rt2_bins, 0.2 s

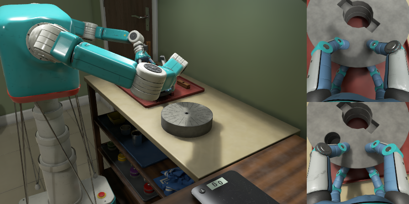R 495 -119 827, 3 71 -71, 69 -53 -50, 42, tips 0 -27 123, 25 0 122, 0 29 123, -29 0 123. L 501 47 828, -3 -70 -71, -73 -47 49, 46, tips 0 29 123, 28 0 123, 0 -31 123, -31 0 123. Base. Camera -48 -1201 1342, 38 81 -44, 90 -43 -2

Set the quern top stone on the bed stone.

0 128 129 139 128 128 128 156 128 131 127 129 128 128 128 129 128 128 128 128 129 128 138 128 128 128 187 128 128 128 128 128 128 128 129 128 129 128 128 128 128 128
